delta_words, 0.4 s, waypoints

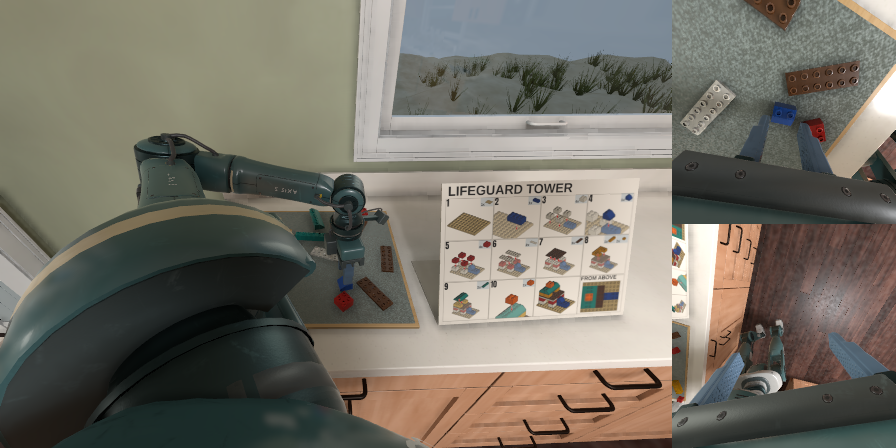R 445 33 -123, 0 100 0, 54 0 -84, 110. L 22 439 394, 0 100 0, 22 0 -98, 37. Base. Head 57 37. Camera 498, 0 60 80, 100 0 0

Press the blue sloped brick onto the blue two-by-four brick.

R right 0 L down 31 away 1 tipaway 0 B500500500
